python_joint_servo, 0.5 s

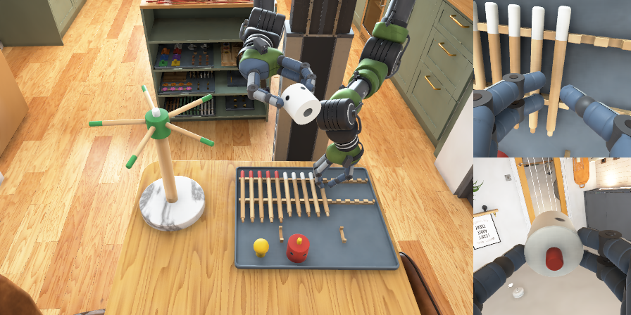R joints 1 11 124 -14 -52 -79, 692 -188 1395, 88 47 -6, -46 88 9, 42, tips 0 -29 144, 12 30 146, -12 30 146. L joints -31 24 74 -24 -111 -64, 539 -39 1008, 0 -23 -97, -3 97 -23, 13, tips 0 16 145, 12 -14 146, -12 -14 147. Torso joints 816. Base. Camera 1234 -270 1762, -72 -2 -69, -3 100 0
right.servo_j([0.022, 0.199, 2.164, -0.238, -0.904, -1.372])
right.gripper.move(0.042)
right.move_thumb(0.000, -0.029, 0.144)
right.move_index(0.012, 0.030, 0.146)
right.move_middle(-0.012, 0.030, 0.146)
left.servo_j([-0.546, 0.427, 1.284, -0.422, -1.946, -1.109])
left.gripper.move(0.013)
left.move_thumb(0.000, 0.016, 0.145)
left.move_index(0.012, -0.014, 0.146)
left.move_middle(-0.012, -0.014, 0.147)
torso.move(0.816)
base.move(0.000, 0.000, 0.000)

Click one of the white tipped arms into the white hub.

right.gripper.move(0.027)
right.move_thumb(0.000, 0.001, 0.132)
right.move_index(0.012, 0.004, 0.137)
right.move_middle(-0.012, 0.004, 0.137)
left.servo_j([-0.547, 0.433, 1.162, -0.406, -1.841, -1.058])
left.gripper.move(0.008)
left.move_thumb(0.000, 0.013, 0.145)
left.move_index(0.012, -0.010, 0.146)
left.move_middle(-0.012, -0.010, 0.147)
